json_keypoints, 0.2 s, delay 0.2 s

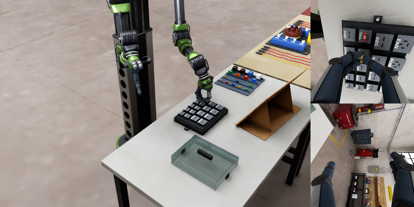R 504 -469 1258, 85 -49 -17, 15 -8 99, 126, tips 0 -75 146, 12 74 147, -12 74 147. L 491 0 908, -11 -1 -99, 99 9 -11, 0, tips 0 8 145, 12 -8 147, -12 -9 146. Base. Camera 1425 -1189 1966, -61 54 -58, 68 73 -4
{"right": {"points": [401.2, -410.1, 1278.8, 492.7, -463.1, 1186.3, 514.5, -475.4, 1330.2], "thumb": [0.0, -74.9, 145.6], "index": [11.5, 73.7, 146.7], "middle": [-11.5, 73.7, 146.7]}, "left": {"points": [504.1, 1.3, 1027.0, 500.8, 1.1, 906.7, 481.0, -0.7, 908.9], "thumb": [0.0, 7.9, 145.1], "index": [11.5, -8.4, 146.7], "middle": [-11.5, -9.1, 146.4]}, "base": [0.0, 0.0, 0.000]}

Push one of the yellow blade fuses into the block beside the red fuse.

{"right": {"points": [401.2, -410.0, 1278.9, 492.6, -463.1, 1186.3, 514.5, -475.3, 1330.2], "thumb": [0.0, -74.8, 145.6], "index": [11.5, 73.6, 146.8], "middle": [-11.5, 73.6, 146.8]}, "left": {"points": [504.0, 3.3, 1024.9, 500.8, 2.7, 904.5, 481.0, 1.0, 906.7], "thumb": [0.0, -3.8, 139.3], "index": [11.5, 2.4, 142.0], "middle": [-11.5, 0.8, 142.4]}}
